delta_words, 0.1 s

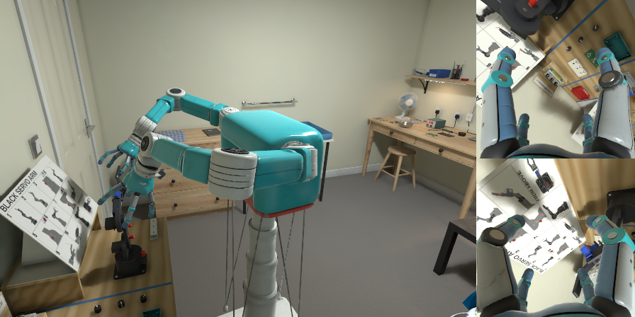R -495 462 1023, -52 69 -50, 66 -4 -75, 106, tips 0 -60 123, 59 0 123, 0 59 123, -60 0 123. L -323 442 705, -49 87 -6, 83 48 29, 126, tips 0 73 123, 73 0 123, 0 -72 124, -73 0 123. Base. Camera 1595, 0 38 93, 100 0 0

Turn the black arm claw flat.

R left 10 down 1 near 3 tipaway 3 cw 1 tipright 8 open 1t500500500i501500500m500500500r500500499 L right 0i500500501m500500500 B500500500
